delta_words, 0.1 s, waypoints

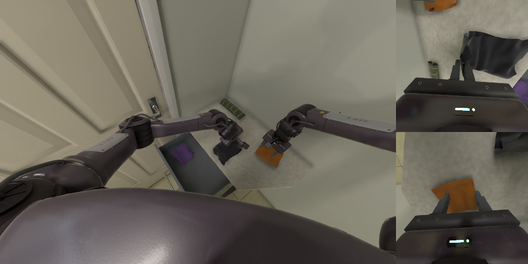R 373 653 302, 0 100 0, -59 0 81, 60. L 198 640 368, 36 87 33, -70 49 -52, 9. Base. Head 9 57. Camera 1530, 0 84 54, 100 0 0

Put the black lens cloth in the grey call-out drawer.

R left 1 up 1 tipaway 0 L left 20 down 2 near 15 tipaway 3 cw 1 tipright 6 close 3 B500500500 E503497
